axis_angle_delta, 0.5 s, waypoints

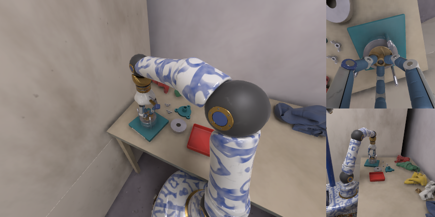R 396 299 100, 0 0 -100, -30 96 0, 15, tips 0 -16 146, 14 8 146, -12 7 146. Base. Camera 19 163 553, 67 10 -73, 15 -99 0

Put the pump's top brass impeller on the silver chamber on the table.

position: 0.0 -0.6 6.2; rotation: 0.87 -0.45 0.20 0.1; gripper: 0.0; thumb: 0.0 1.2 -0.6; index: -1.6 -1.0 -0.9; middle: 1.5 -0.8 -0.9
